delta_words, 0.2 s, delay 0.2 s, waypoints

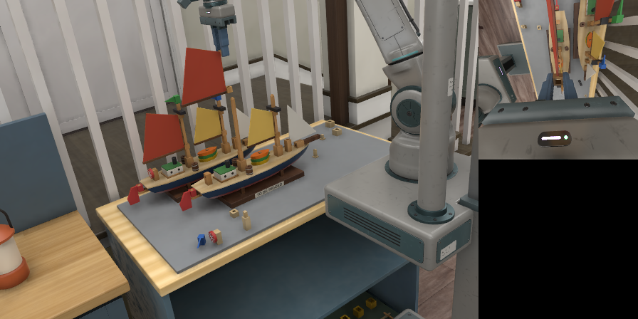R -79 252 1251, 0 100 1, -56 0 83, 16. Base. Camera 703, -6 42 91, 99 13 0

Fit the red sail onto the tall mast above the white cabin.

R right 7 down 11 away 15 tipaway 0 close 16 B500500500
